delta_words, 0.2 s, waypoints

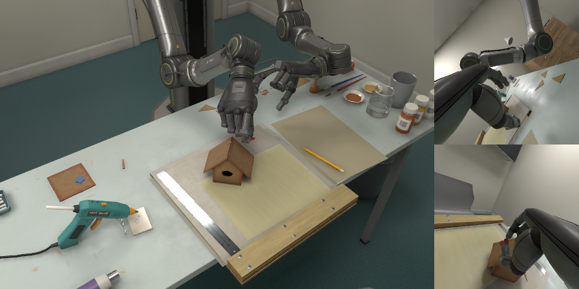R 79 696 769, 9 92 -39, -24 -36 -90, 9, tips 21 36 128, 21 72 130, 7 53 77, -12 50 68, -26 49 62. L 158 724 1004, -57 71 -42, 77 63 2, 86, tips 18 -4 148, 28 -106 150, 7 -109 150, -12 -48 78, -26 -47 70. Camera 1557, 0 68 74, 100 0 0

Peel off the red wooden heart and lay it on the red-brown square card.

R left 67 up 17 away 12 tipnear 11 ccw 1 tipright 1 close 9t501505498i501495498m500500500r500500500l500500500 L right 30 up 37 away 26 tipaway 0 open 4t500502500i500496500m500500500r500500501l501501500
